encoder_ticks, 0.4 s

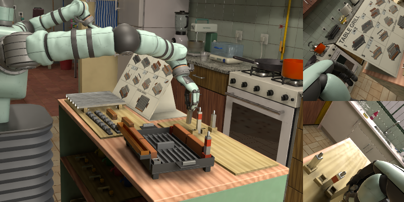R joints 100 48 -100 64 -139 114 -96, 619 -323 983, 0 0 -100, 6 -100 0, 6, tips 12 30 104, 17 50 106, 3 48 104. L joints 50 85 -18 99 120 -90 28, 509 371 1117, 0 -1 -100, -90 44 0, 40, tips 13 -13 104, 18 -65 105, 3 -66 105. Torso joints 249. Base. Camera -73 -1350 1340, 44 86 -27, 89 -45 4
3181,2599,909,2771,467,3344,952,6,12,30,104,17,50,106,3,48,104,2620,3012,1849,3173,3417,1022,2365,40,13,-13,104,18,-65,105,3,-66,105,249,0,0,2048

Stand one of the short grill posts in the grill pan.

3220,2738,909,2931,437,3414,958,0,14,41,100,17,42,103,4,47,104,2619,3012,1849,3174,3416,1022,2366,40,13,-13,104,18,-65,105,3,-66,105,249,0,0,2048
